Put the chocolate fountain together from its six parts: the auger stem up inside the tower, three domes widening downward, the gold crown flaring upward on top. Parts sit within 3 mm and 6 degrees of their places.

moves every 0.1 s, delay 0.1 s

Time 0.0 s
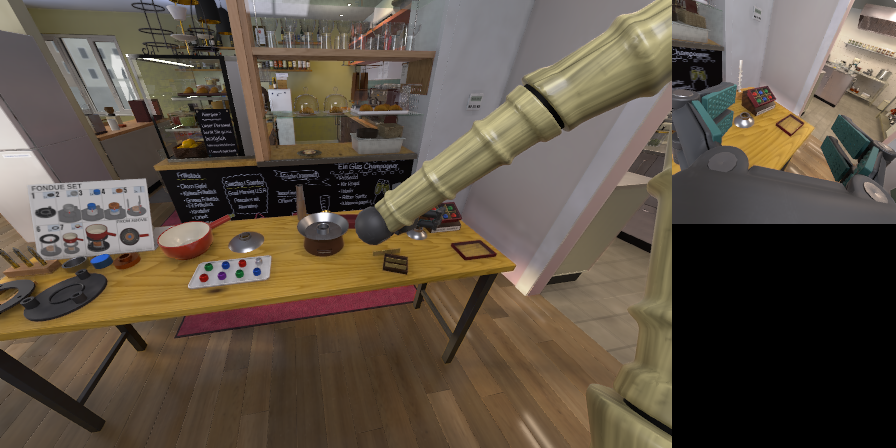C531 R568576399570517569570501428112e599478318

hold
B504500500
B516500500
B531500500
B543500500
B551500500
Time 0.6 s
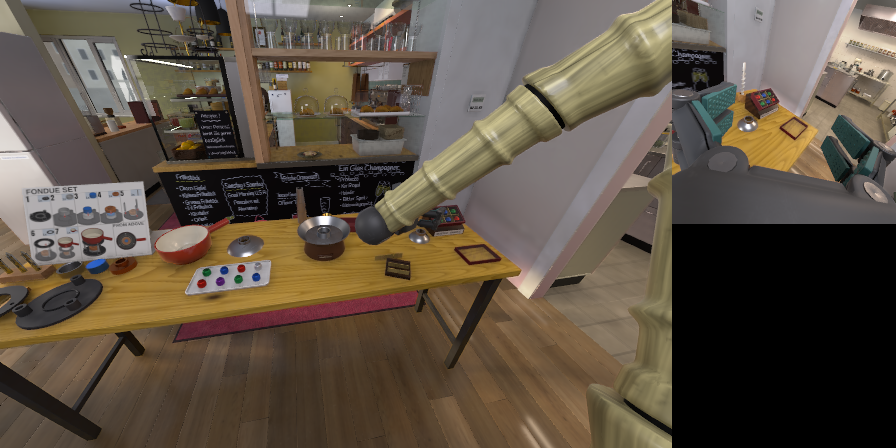C531 R568576399570517569570501429112e600479316

B556500500
B555500500
B549500500
R500499499 B539500500
B525500500
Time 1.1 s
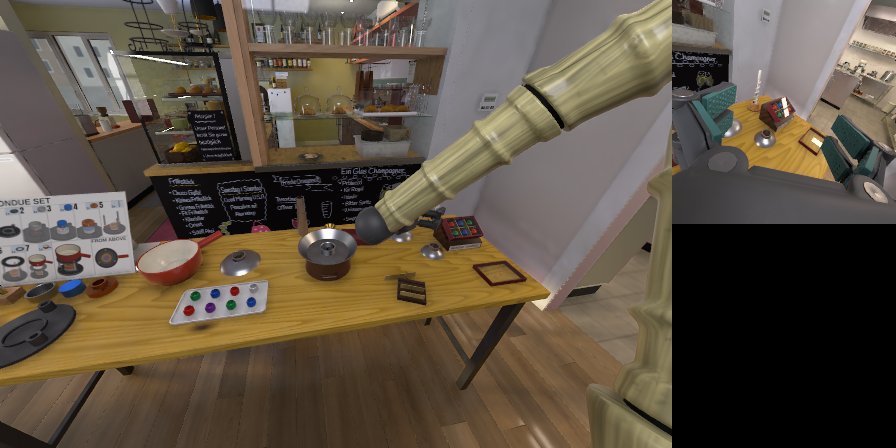C532 R568576399570517569570500428112e600478315

hold
hold
R500498498500500500460
R502500505499499501460
R506501511497498501460
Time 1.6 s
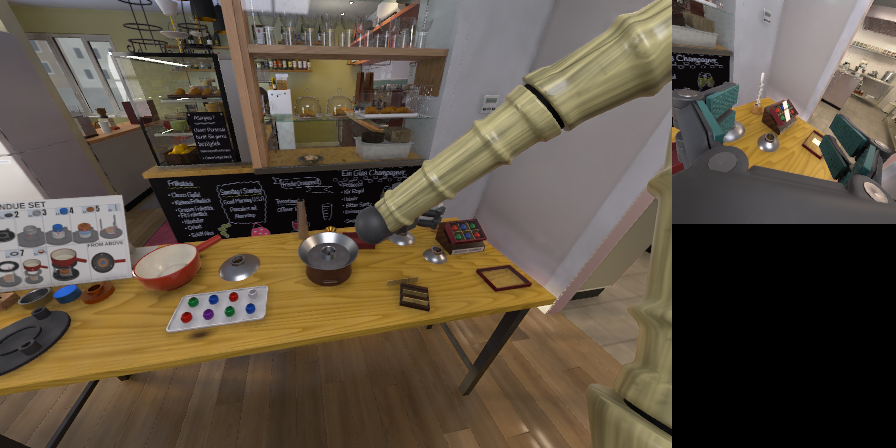C531 R568576400570517569570500429100e599479319

R513499518496497503460
R518499526494496504500
R523500535491495505500
R526501541490494506500
R528500543489493507500
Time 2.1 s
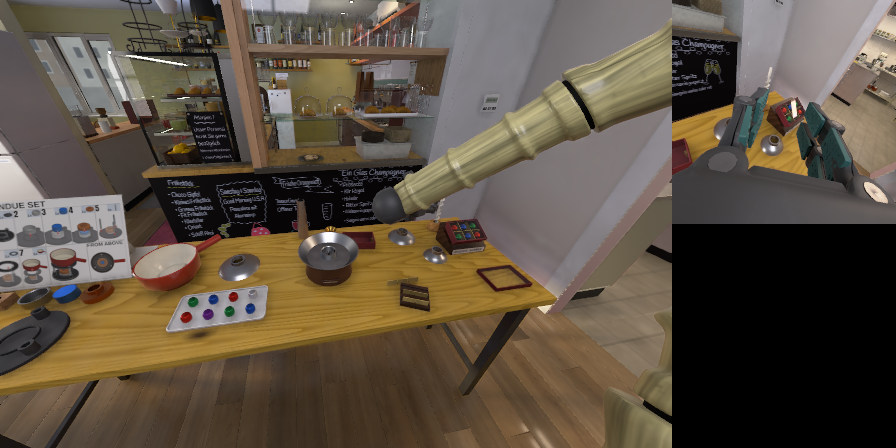C531 R576576412565528570574497433049e611481315

R528500542489492507500
R528500543490492507500
R528501543490493507500
R527501543489493506500
R527500543489492506500
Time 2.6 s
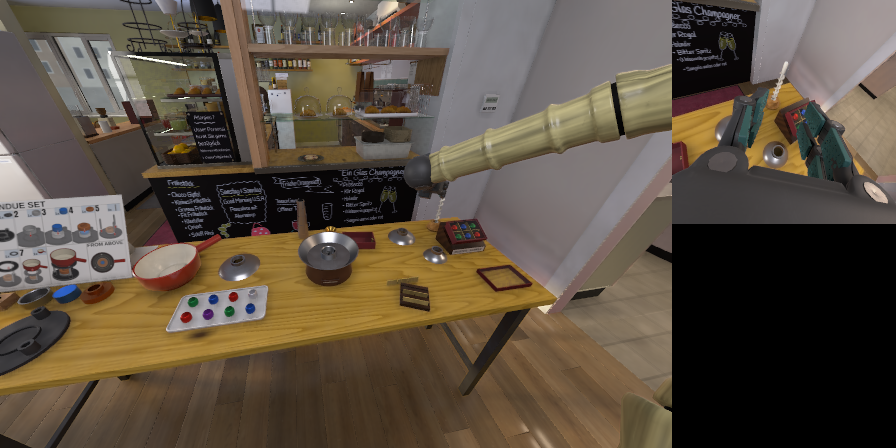C531 R593576438550552569583494444049e628490312

R527500543490492507500
R528501543490493507500
R527502543490493507500
R527502543490493507500
R527501542490492507500
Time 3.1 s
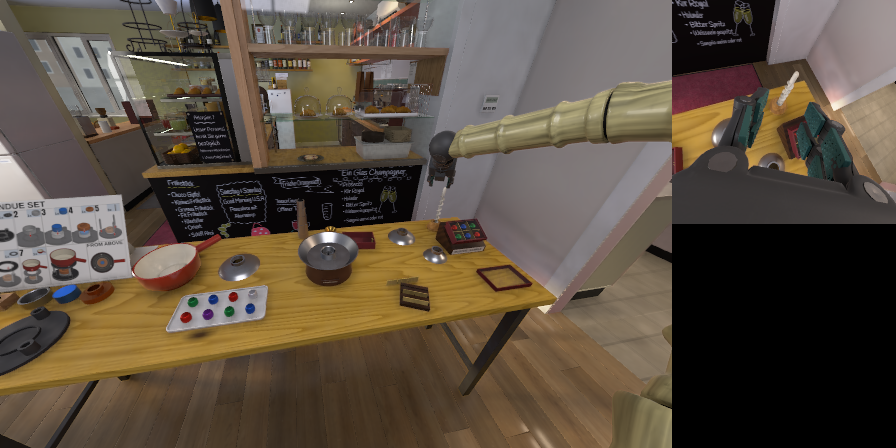C531 R608577462534570562590495457049e634501318

R527502542490492506500
R527504543490493506500
R525505542490493506500
R522506536492494506500
R517507528494495504500
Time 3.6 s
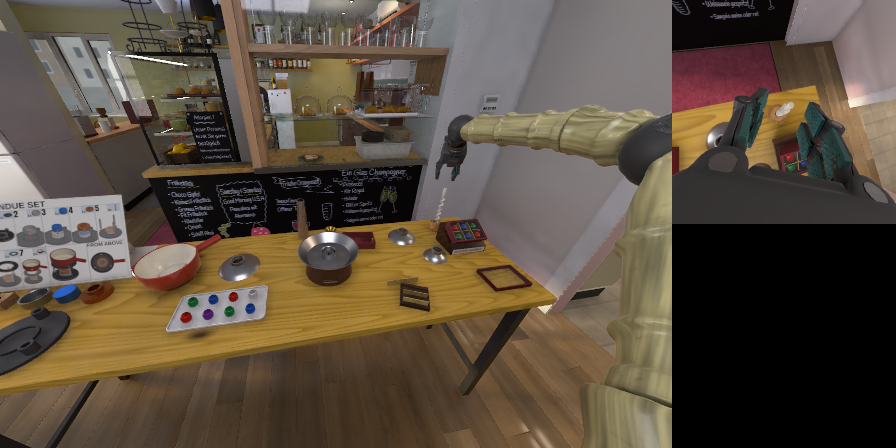C531 R624579485518585550595498470049e631518335

R510508517496497502500
R503509508498498501500
R500507502
R499503500
hold
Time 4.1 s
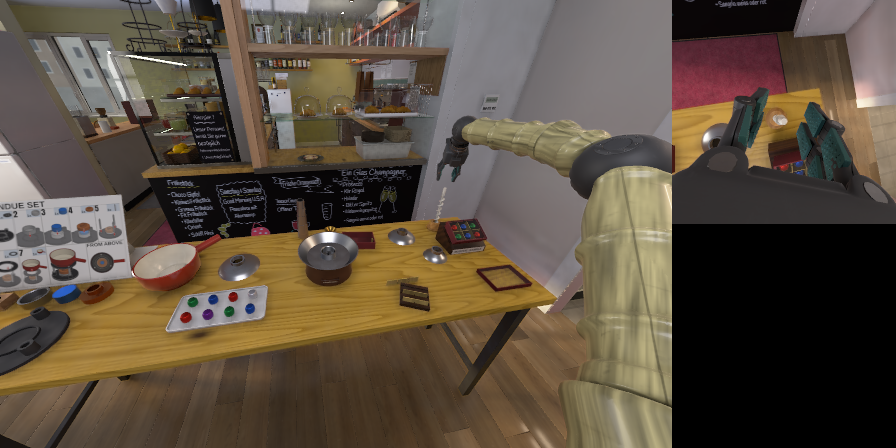C531 R628584492512588545597500474049e626529345

hold
hold
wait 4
R499498499
hold
hold
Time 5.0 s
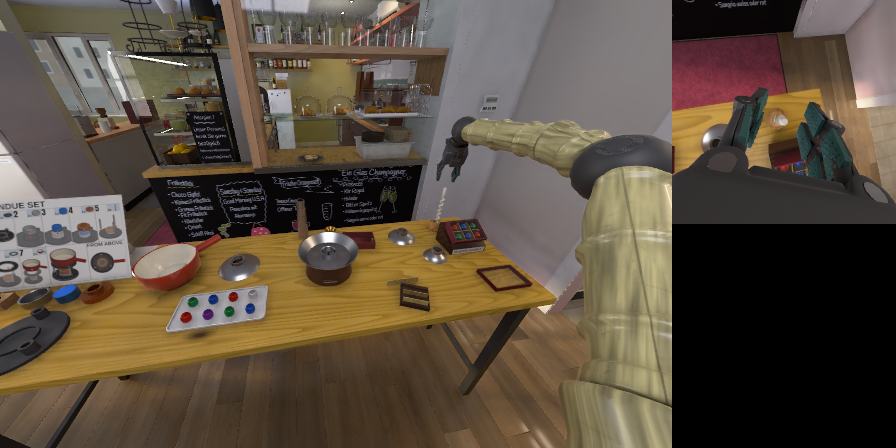C531 R628584492513588546597500474049e626529345

hold
R502503502
R505509504
R506518505
R507524505
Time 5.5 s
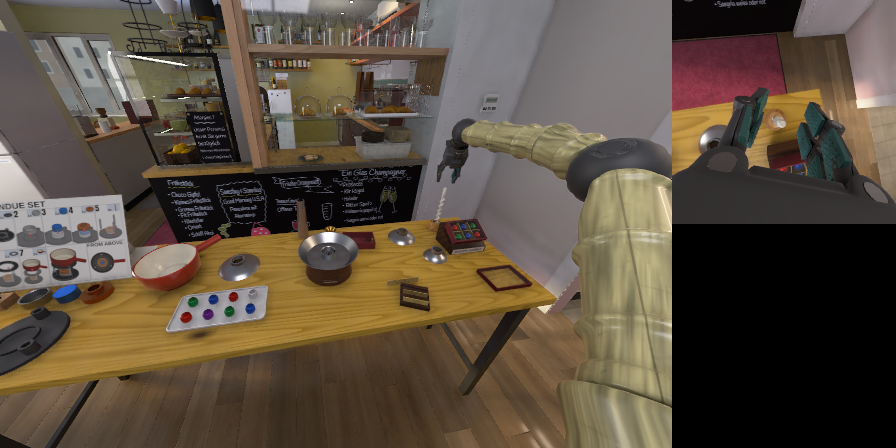C531 R629587493513588546597500474049e626530346

R504524503
R501522501
R499513499
R499506499
R500501499
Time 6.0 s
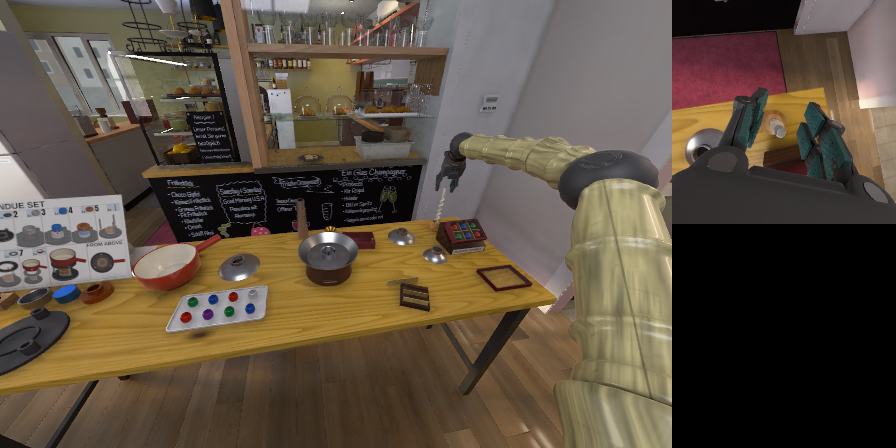C531 R631598494513588546597500474049e626536347

hold
hold
hold
R499499500500500500460
R499499500500500500460
R499499499500500500460
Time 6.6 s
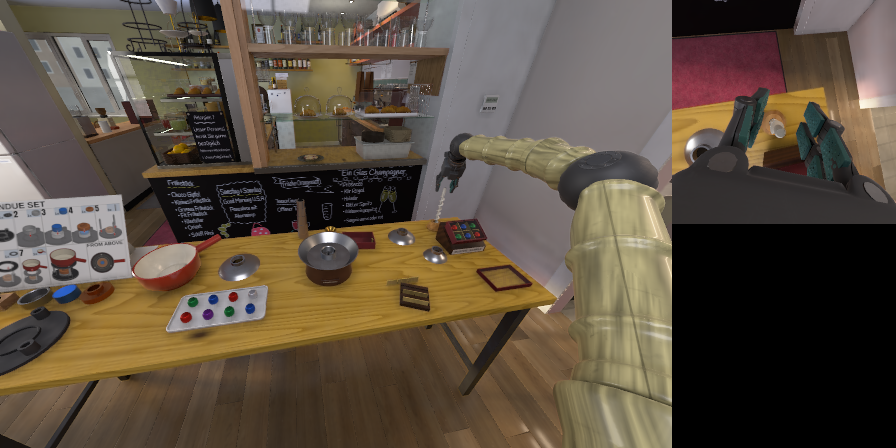C531 R631598494512588546597500474041e626536348

R499499499500500500469
hold
hold
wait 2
R499498499
R499496499
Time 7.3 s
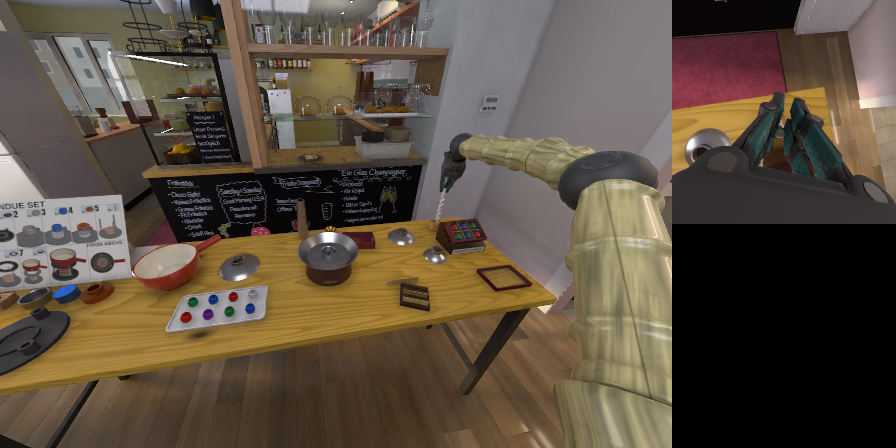C531 R631598494512588546597500474011e626536348

R500488500
R499478500
R496471497
R490469494500498500500
R480470489500496500500
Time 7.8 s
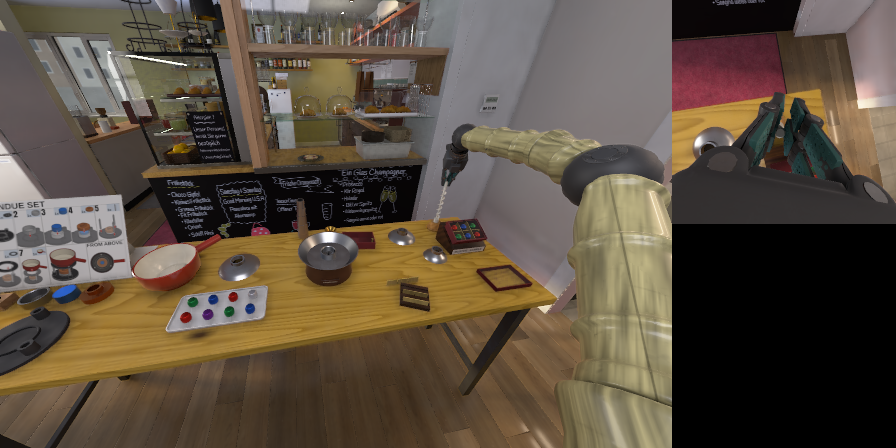C531 R630588493512588546597500474011e626533347

R468475482500495500500
R459478477500495500500e507473481
R455481474499494500500e505474482
R453484474499494500500
R453488474499494501500
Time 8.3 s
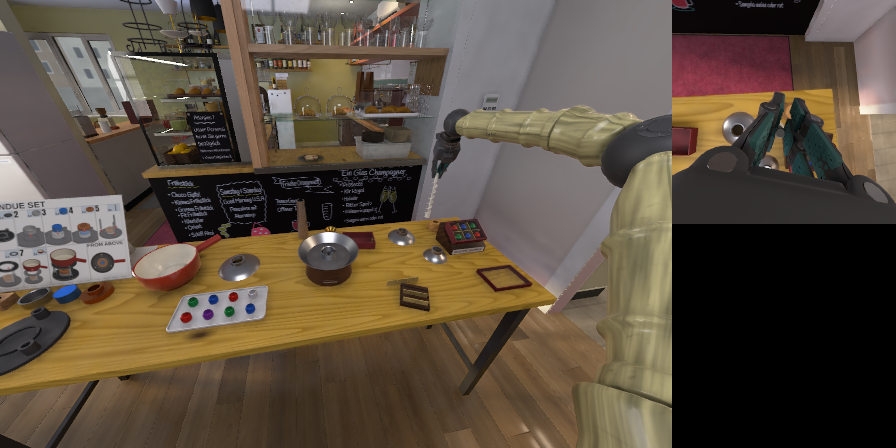C531 R611576483508588547599499484011e629521338

R453490474499494501500
R453490474499494500500
R452491474500494500500
R451492473500494500500
R453493473499494500500
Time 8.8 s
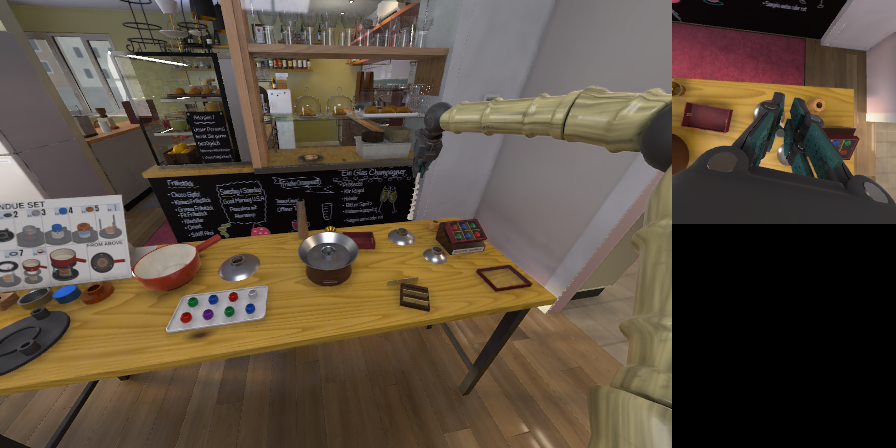C531 R587571470503588548600500494011e630511331

R453493474499494501500
R452493474499494501500
R452494474499493500500
R452495474500493500500
R452496474500494500500e488486496
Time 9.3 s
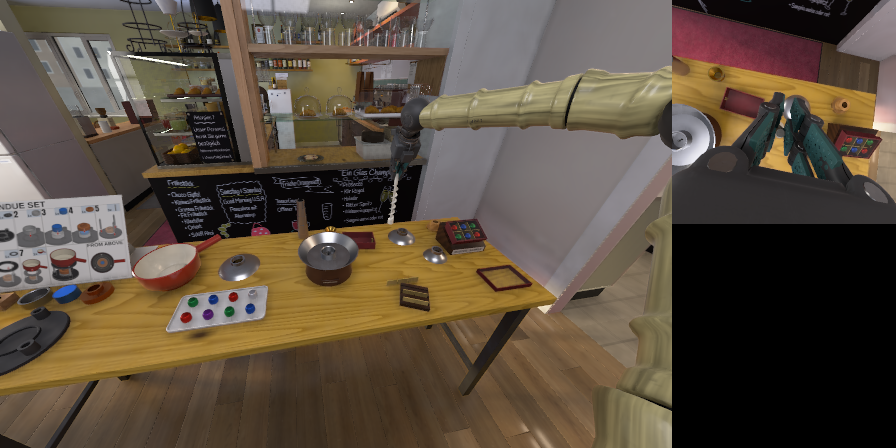C531 R559567454497588547600500507011e628504327

R453496474499494500500e486486497
R452496473499494500500
R452496473500494501500
R452497474500494501500
R453498474499494500500
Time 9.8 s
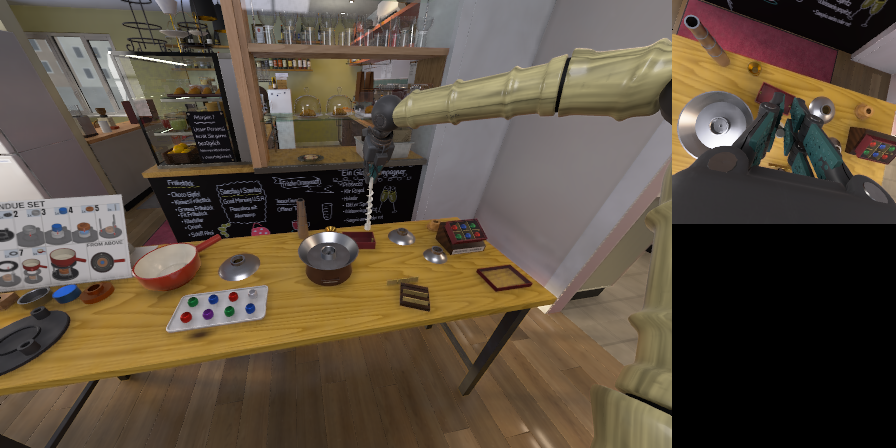C531 R533565439492588547598500518011e620496326

R452499475499494500500
R453501474500494500500
R454502474500494500500
R458504476500494501500
R464507480500495501500
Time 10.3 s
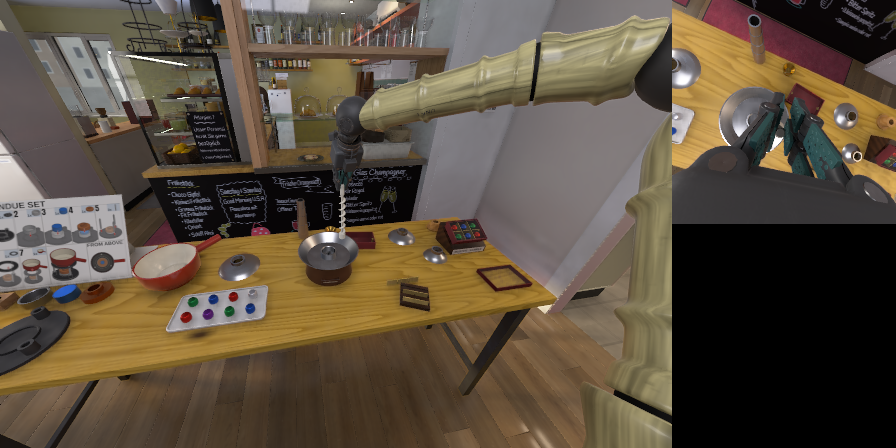C531 R509565426487588545596499528011e609490327

R474510486500496500500
R487512493
R495511497
R499508499
R500504500
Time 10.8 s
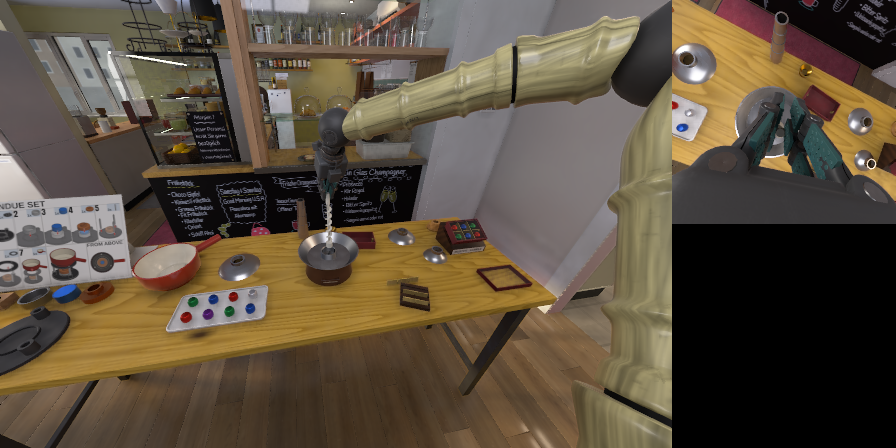C531 R497571419485588545594500533011e603489329

hold
R500500500
R500500500
hold
hold
R500500500
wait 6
R500500500
hold
hold
R498504500
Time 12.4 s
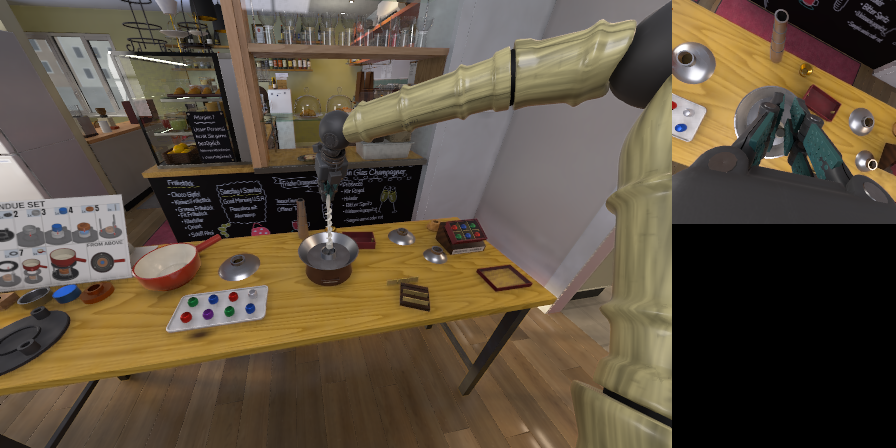C531 R498572420484588545594500533011e603490329

R497509500
R497514500
R498516500
R499515499
R500512499
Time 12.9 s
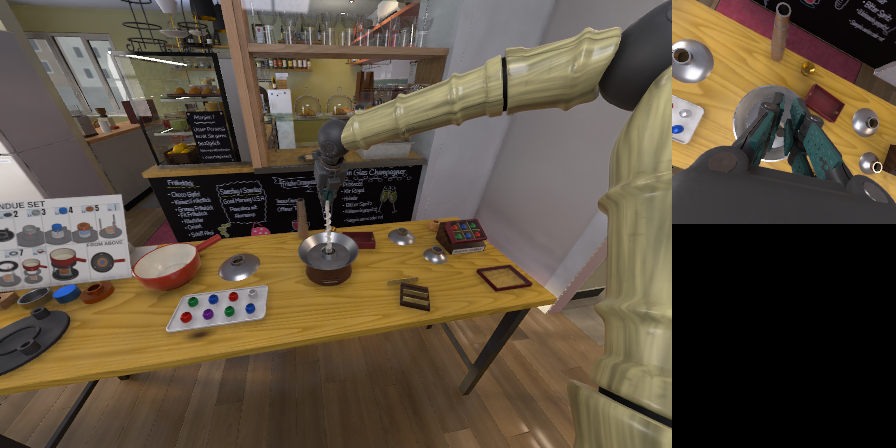C531 R497578420485588545594500533011e602491331

R500509500
R500507500
hold
hold
hold
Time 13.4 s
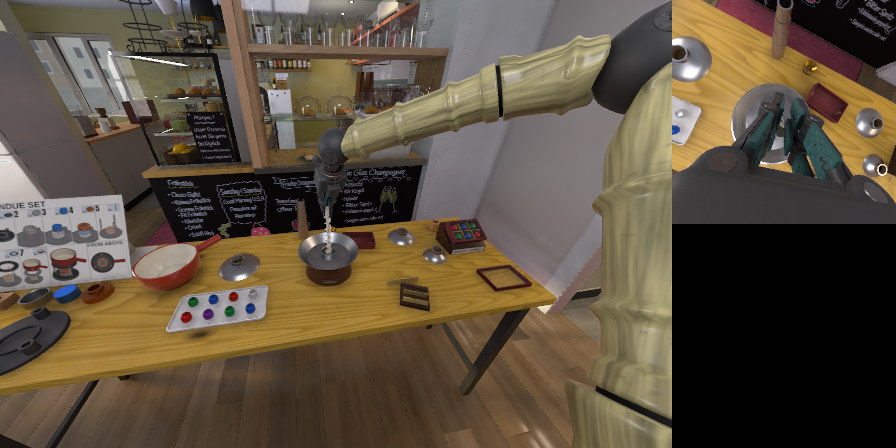C531 R496582420484588545594500533011e601492332

R500505500499500500540
R500505500500500500540
R500503501500500500540
R499499500500500500522
hold
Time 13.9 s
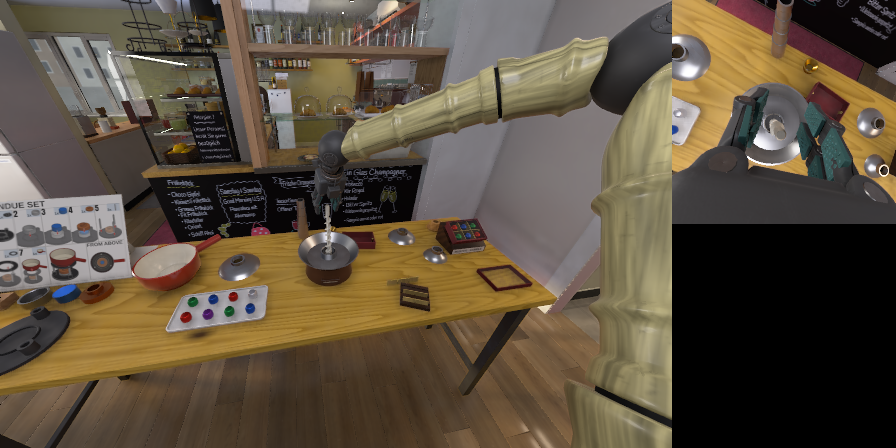C531 R497583420484588545594500533050e601492332

hold
R500499500
hold
hold
R500498500
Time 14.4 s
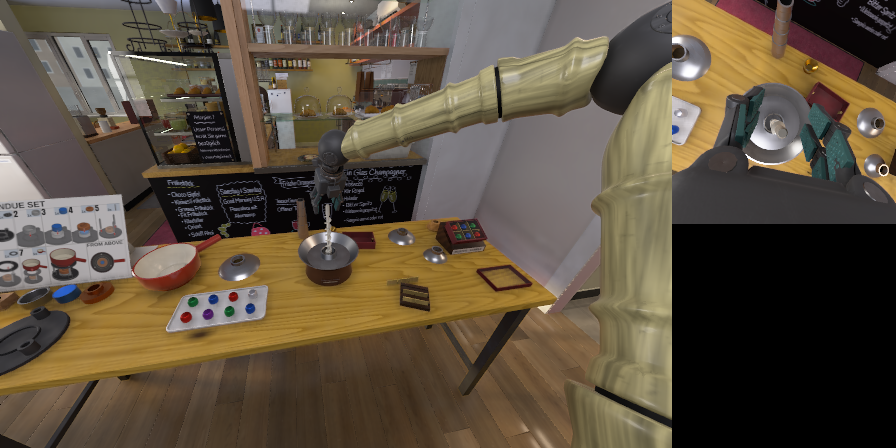C531 R496583420484588544594500533059e601492332

R500495499
R500489497
R500483495
R501481495
R501483496
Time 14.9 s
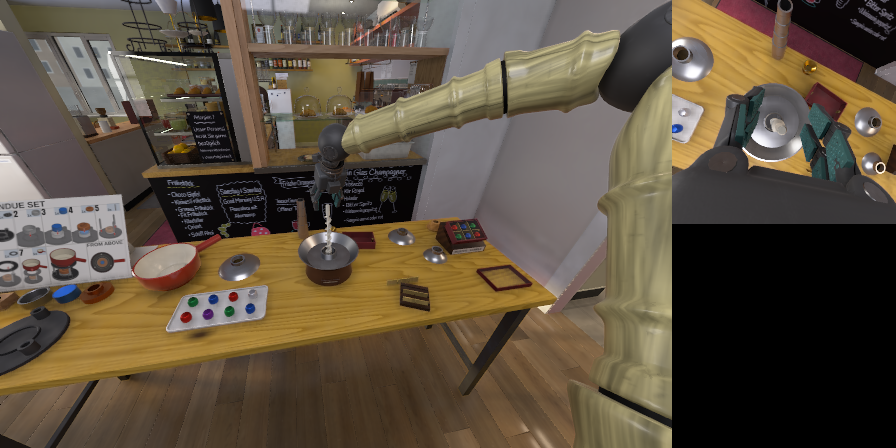C531 R497579419484588545594500533059e602491331

R500489498
R499495499
hold
hold
hold
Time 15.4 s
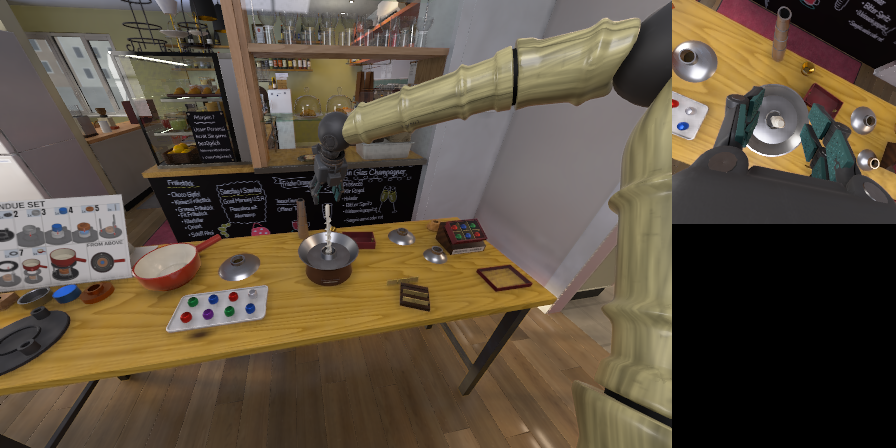C531 R497573418484588545594500533059e603489329

hold
hold
hold
hold
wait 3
R498497502500499500497
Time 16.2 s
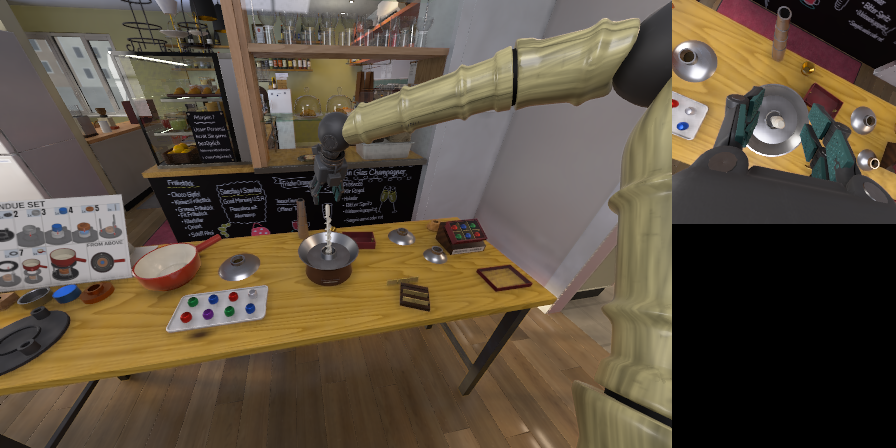C531 R497573418484588545594500533059e603489329

R495495506500499500497
R489499516
R483504525
R477509534499499500500
R475512540
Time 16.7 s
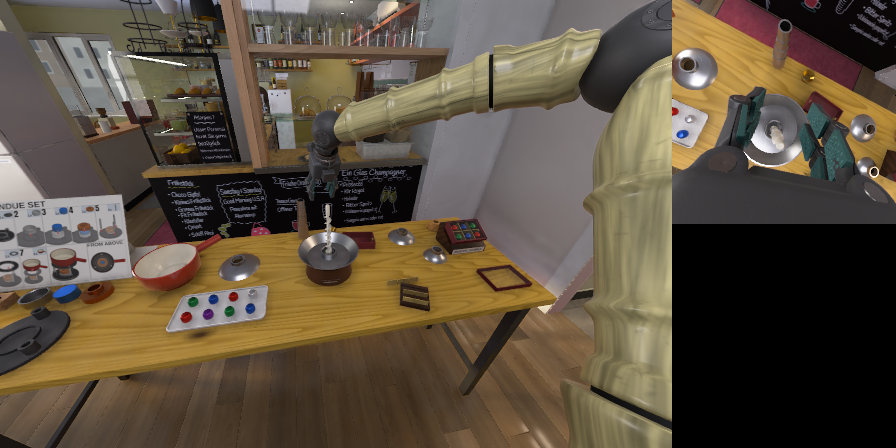C531 R491573426484588544594500534056e598491333

R475514544500499500500
R475514543
R474514543501499500500e464522525
R475514544501498500500e464524524
R476516544
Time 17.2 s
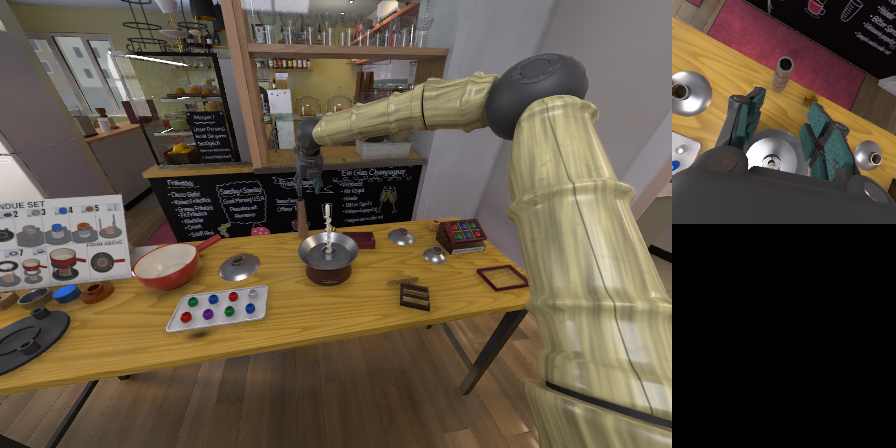C531 R477581450484589542593500536056e579503348

R478517543501499500500
R480516537
R484514529501499501500
R490513519
R496512510
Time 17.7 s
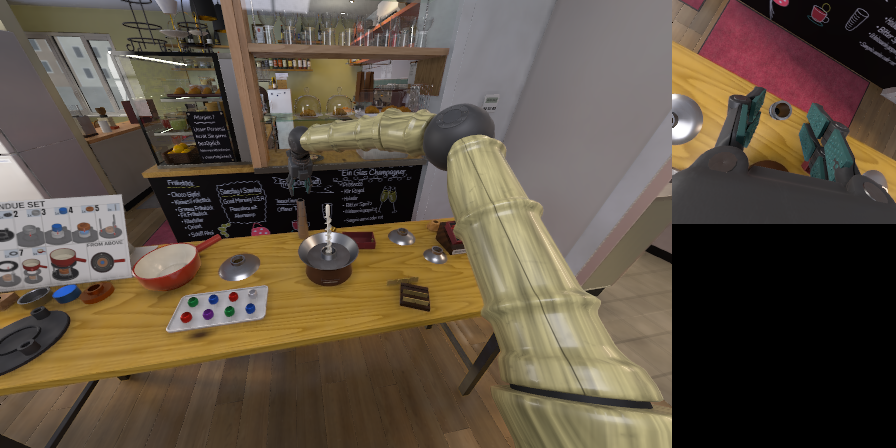C531 R467590469483589541592500538056e562519360

R499508503
R500503500
R500500500500500500500
hold
hold
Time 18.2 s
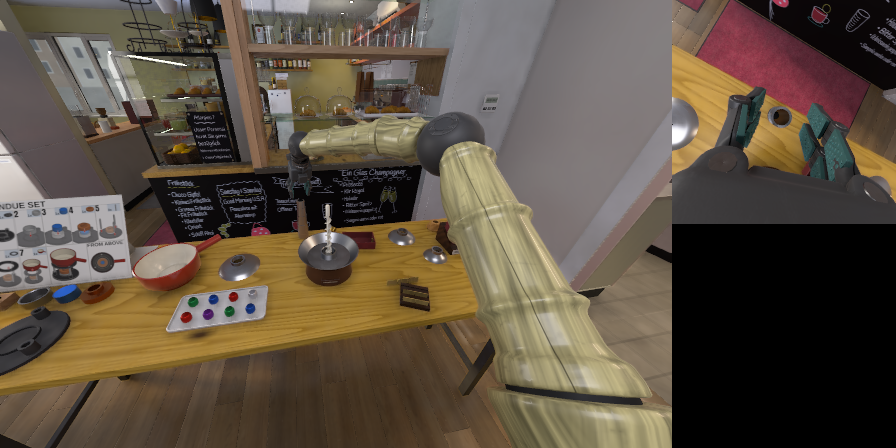C531 R466593471482589542592500538056e559523362

hold
R500504499
R501510499
R501518499
R501522498
R502522498
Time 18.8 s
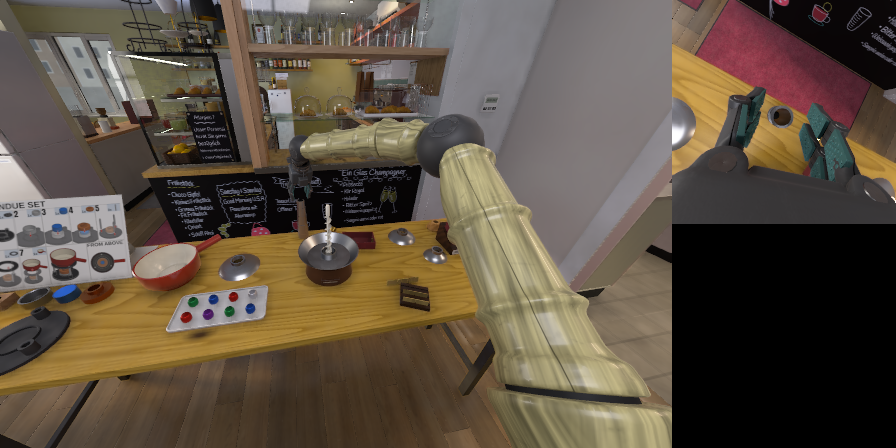C531 R466598471482589542592500538056e560524362

R502518499
R501512499
R499505499
R499501499
hold
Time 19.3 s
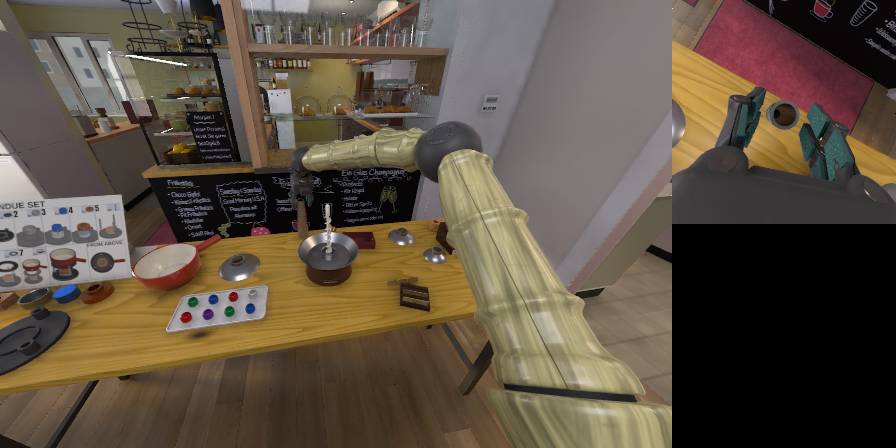C531 R467606470482589542592500538056e561527363

hold
R500500500500500500460
R499499499500500500460
R499499499500500500460
R500499499500500500464
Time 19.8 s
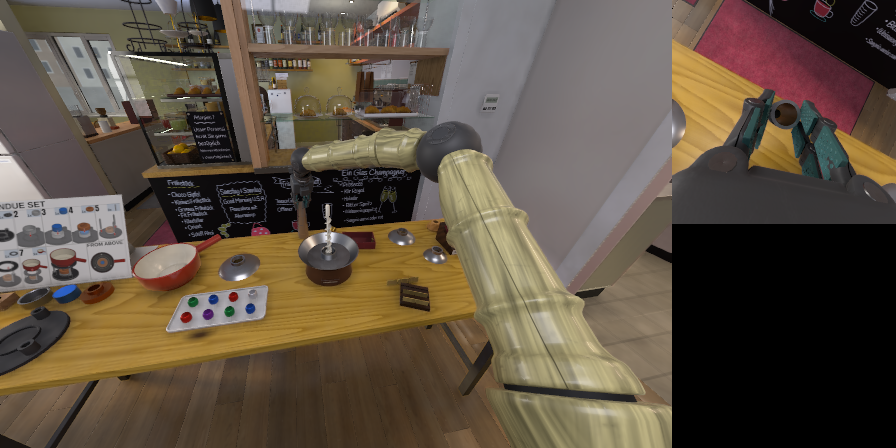C531 R467606470482589542592500538032e561527363

R500497500
R500493500
R500482499
R500471499
R500460499
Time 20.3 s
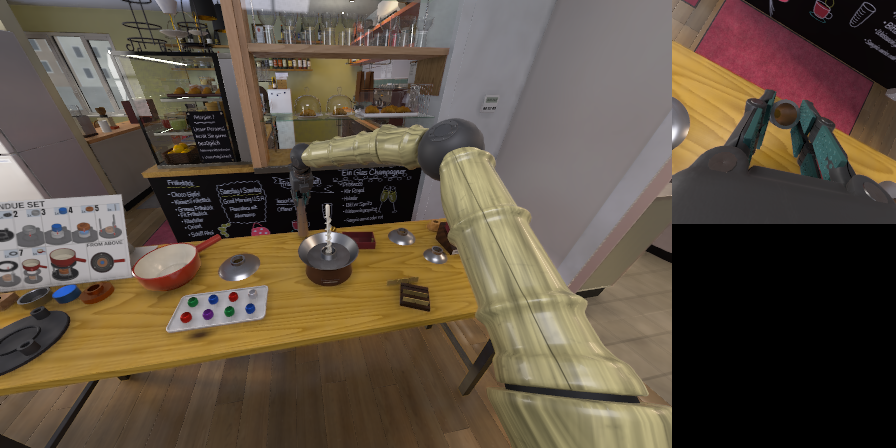C531 R467601470482589542592500538032e561525363

R499457499e497483492
R499462500
R500471500
R500484500
R500492500
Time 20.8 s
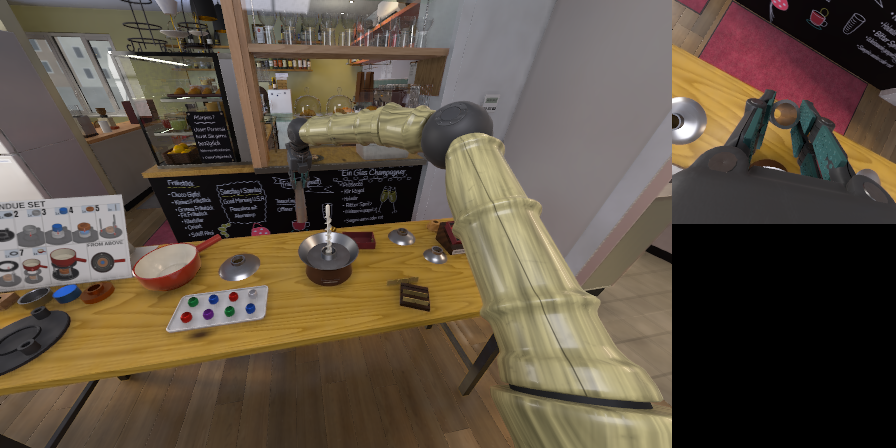C531 R467582470482589542592500538032e560518360

R500497500
hold
hold
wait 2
R500494497
R502488494501500499500
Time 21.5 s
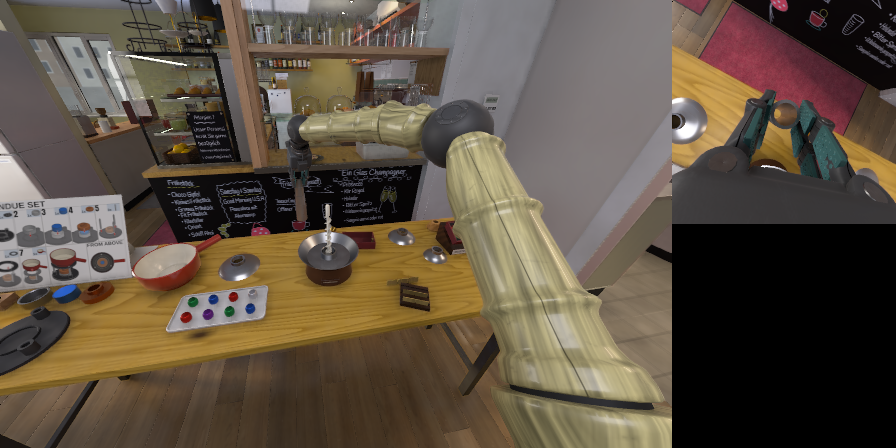C531 R467581470482589542592500538032e560518359

R505479487
R507472480501501498500
R510464473501501497500
R512462468500501497500
R514461466500501497500
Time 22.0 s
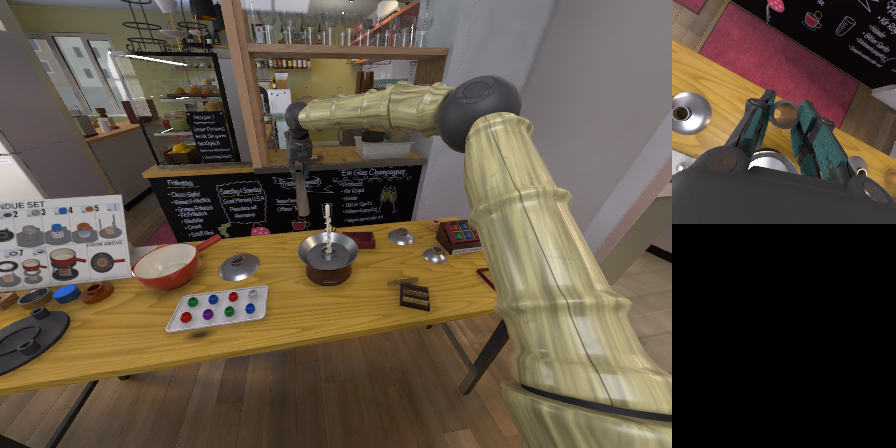C531 R469571463485589543593497538032e565507353

R514461466501501497500
R514462465501501497500e516469473
R514464463500501496500
R514464462501500496500
R515465462501500497500
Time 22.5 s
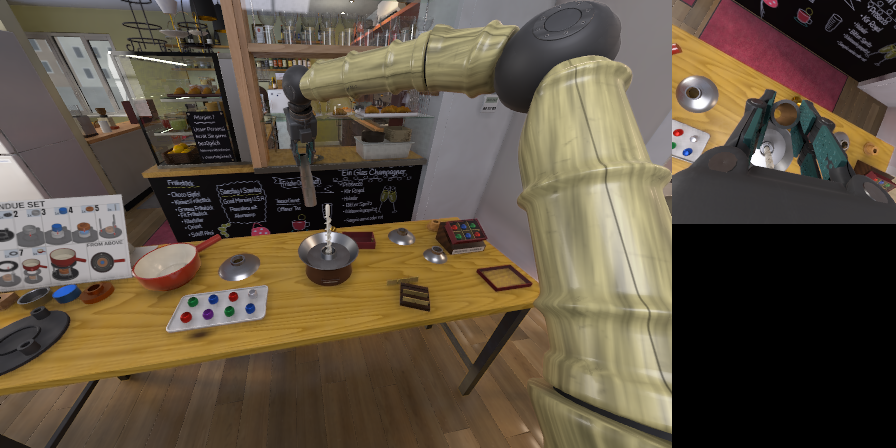C531 R477550445491589545593492536032e575491339

R515467461500501497500
R515468460500501497500
R514472461501501497500
R514477463501501497500
R512487471500501497500
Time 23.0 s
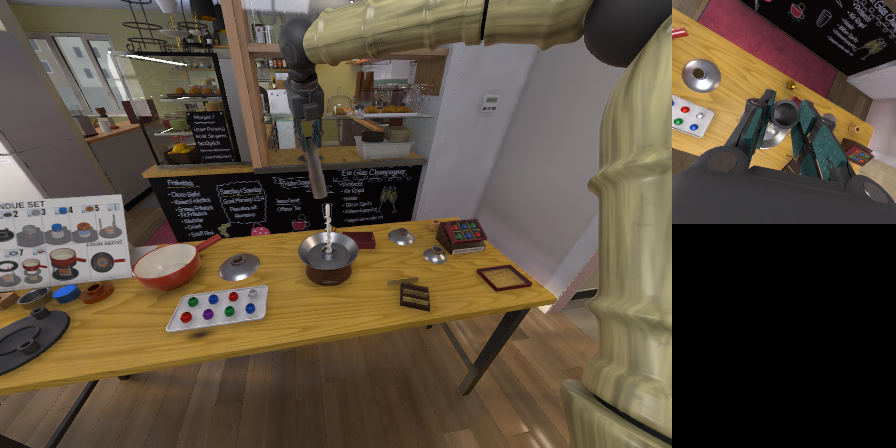C531 R486532424496588547593486535032e586478323

R508497479
R503507489
R501511496500500499500
R500510500
R499505500
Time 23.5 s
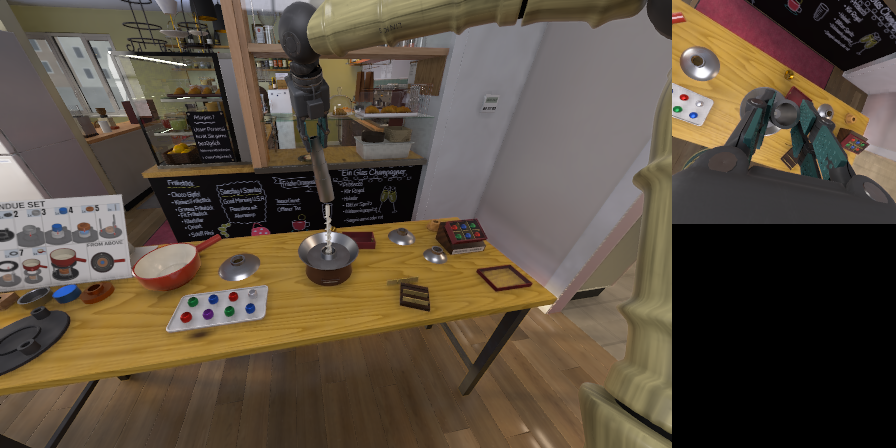C531 R491530412500588548593482533032e591475317

hold
R500500499
hold
hold
R499504500
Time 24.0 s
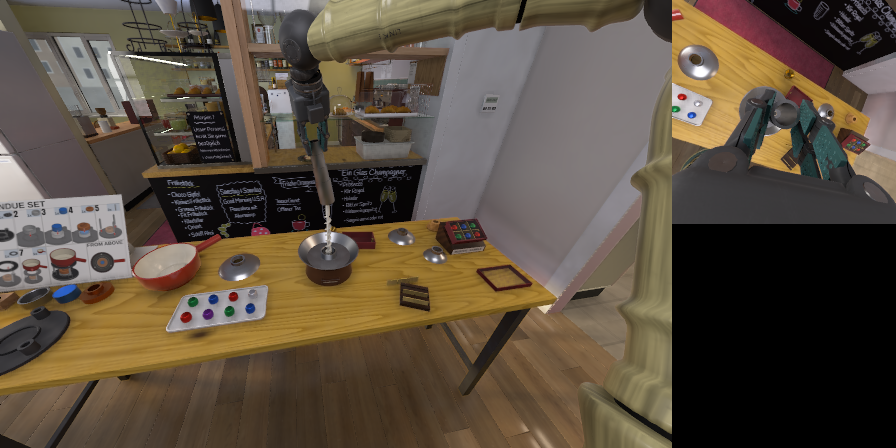C531 R490532412500588548592482534032e591475318

R499509500
R499516500
R500520500
R499519499
R497515498
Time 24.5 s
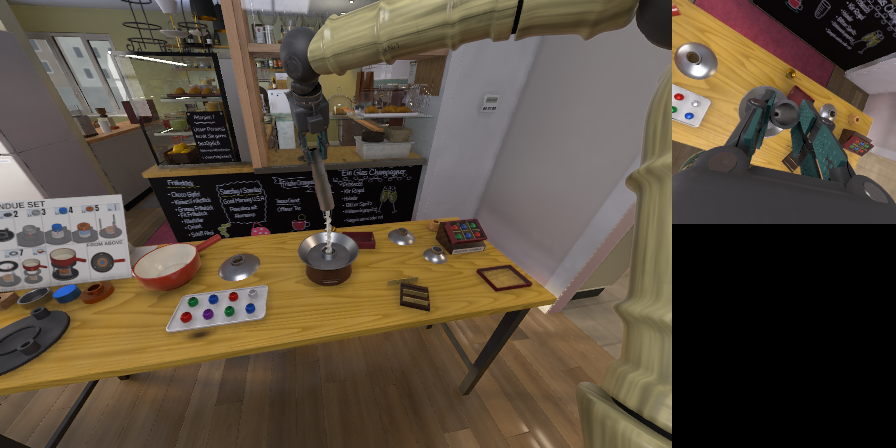C531 R490539412500588548592482533032e591476319

R497511498
R498510499
R500509500
R500507500
R500503499
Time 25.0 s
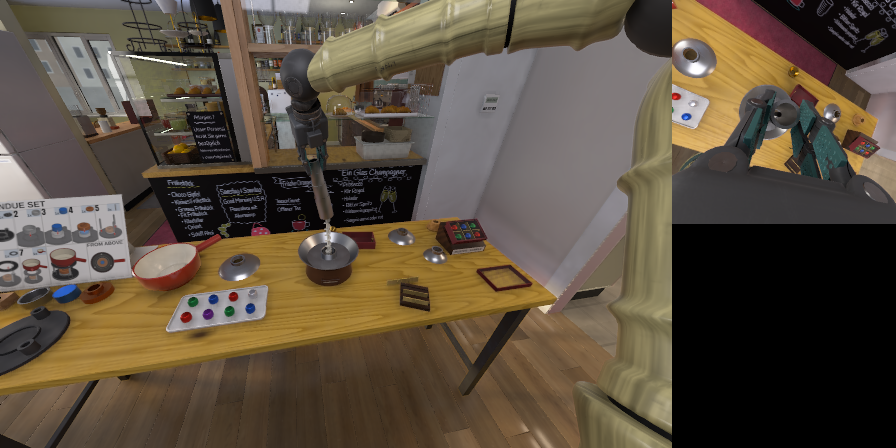C531 R489546412500588548592482534032e591478321

hold
hold
hold
R503502501500500502500
R506505502499500504500
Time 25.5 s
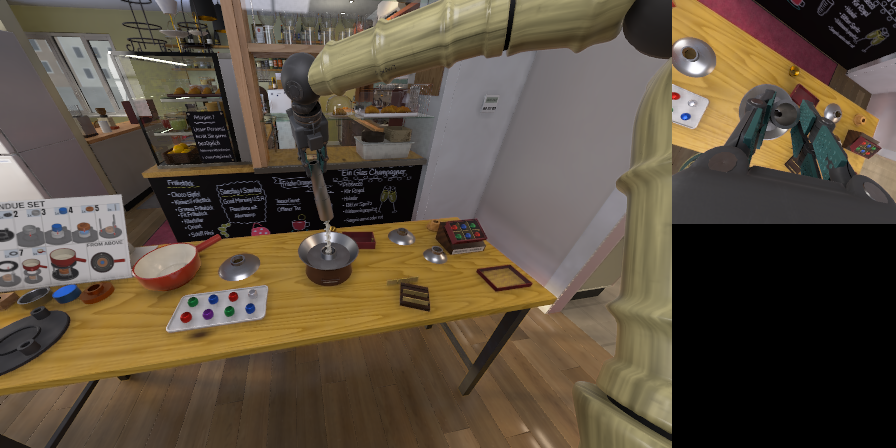C531 R490547412499588548593482534032e591478321

R513510504497500507500
R518514506496500509500
R518518506497500509500
R513521505498500508500
R506528502e512511506
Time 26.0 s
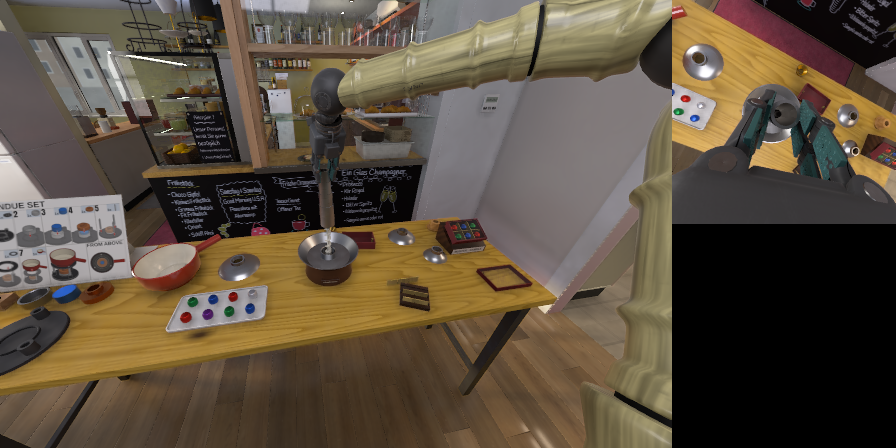C531 R497555414487589543594498534032e603485324

R501536500499500501500e501507507
R499541499
R499539500
R500532500
R500525499
